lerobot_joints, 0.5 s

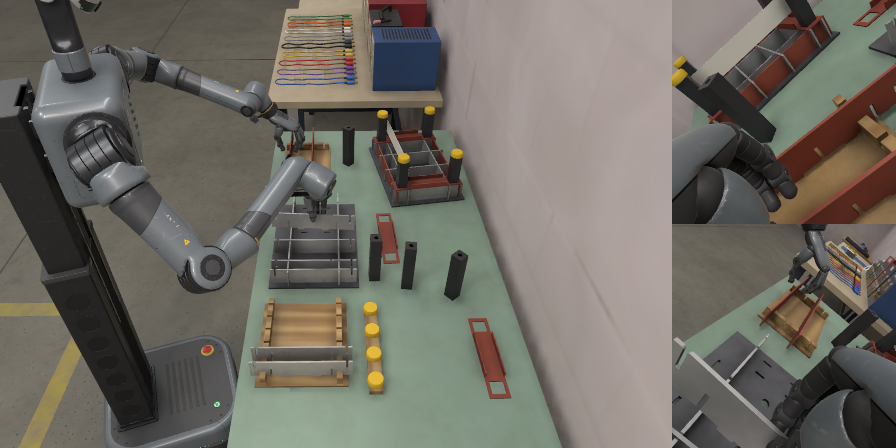R joints 24 33 -32 104 63 -72 -32, 530 -75 137, -1 2 -100, 27 96 1, 0, tips 17 39 123, 24 54 125, 6 53 124, -13 51 121. L joints 19 69 -43 94 61 -32 11, 579 381 84, 0 0 -100, -95 32 0, 30, tips 17 -24 124, 26 -70 125, 6 -70 125, -15 -70 121. Torso joints 786. Base. Camera 239 -1153 1044, 24 73 -64, 95 -32 -1
{"right_j1.pos": 24.1, "right_j2.pos": 33.3, "right_j3.pos": -32.0, "right_j4.pos": 104.0, "right_j5.pos": 62.7, "right_j6.pos": -71.6, "right_j7.pos": -32.5, "right_grip.pos": 0, "right_thumb_x.pos": 17.0, "right_thumb_y.pos": 39.1, "right_thumb_z.pos": 123.2, "right_index_x.pos": 24.1, "right_index_y.pos": 54.5, "right_index_z.pos": 124.7, "right_middle_x.pos": 5.6, "right_middle_y.pos": 53.4, "right_middle_z.pos": 124.0, "right_ring_x.pos": -12.9, "right_ring_y.pos": 51.1, "right_ring_z.pos": 121.3, "left_j1.pos": 19.0, "left_j2.pos": 69.5, "left_j3.pos": -43.4, "left_j4.pos": 94.3, "left_j5.pos": 61.1, "left_j6.pos": -31.7, "left_j7.pos": 10.8, "left_grip.pos": 31, "left_thumb_x.pos": 17.0, "left_thumb_y.pos": -23.6, "left_thumb_z.pos": 123.7, "left_index_x.pos": 25.6, "left_index_y.pos": -69.8, "left_index_z.pos": 124.8, "left_middle_x.pos": 5.6, "left_middle_y.pos": -69.7, "left_middle_z.pos": 124.7, "left_ring_x.pos": -14.7, "left_ring_y.pos": -70.1, "left_ring_z.pos": 120.5, "t1.pos": 785.6, "forward.pos": 0.0, "left.pos": 0.0, "turn_left.pos": 0.0}

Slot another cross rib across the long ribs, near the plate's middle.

{"right_j1.pos": 31.9, "right_j2.pos": 24.0, "right_j3.pos": -38.3, "right_j4.pos": 92.6, "right_j5.pos": 58.7, "right_j6.pos": -67.9, "right_j7.pos": -30.6, "right_grip.pos": 0, "right_thumb_x.pos": 20.5, "right_thumb_y.pos": 63.8, "right_thumb_z.pos": 112.3, "right_index_x.pos": 23.1, "right_index_y.pos": 39.8, "right_index_z.pos": 118.0, "right_middle_x.pos": 5.6, "right_middle_y.pos": 48.3, "right_middle_z.pos": 120.9, "right_ring_x.pos": -13.1, "right_ring_y.pos": 47.3, "right_ring_z.pos": 119.6, "left_j1.pos": 18.8, "left_j2.pos": 69.6, "left_j3.pos": -43.3, "left_j4.pos": 94.5, "left_j5.pos": 60.9, "left_j6.pos": -31.7, "left_j7.pos": 11.0, "left_grip.pos": 31, "left_thumb_x.pos": 17.0, "left_thumb_y.pos": -23.4, "left_thumb_z.pos": 123.7, "left_index_x.pos": 25.6, "left_index_y.pos": -70.5, "left_index_z.pos": 124.8, "left_middle_x.pos": 5.6, "left_middle_y.pos": -69.8, "left_middle_z.pos": 124.7, "left_ring_x.pos": -14.8, "left_ring_y.pos": -70.2, "left_ring_z.pos": 120.5, "t1.pos": 785.7, "forward.pos": 0.0, "left.pos": 0.0, "turn_left.pos": 0.0}
